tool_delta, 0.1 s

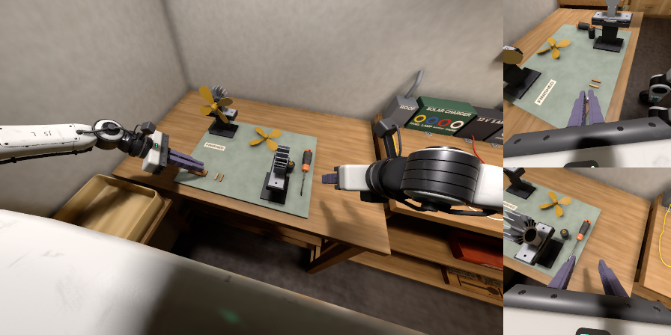R 234 403 262, 1 84 54, 100 0 -2, 56. L -181 488 370, 69 71 15, 22 0 -98, 8. Base. Head 15 53. Camera 551, 0 80 60, 100 0 0

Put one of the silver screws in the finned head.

R500500500 L533520476500500500492 B500500500
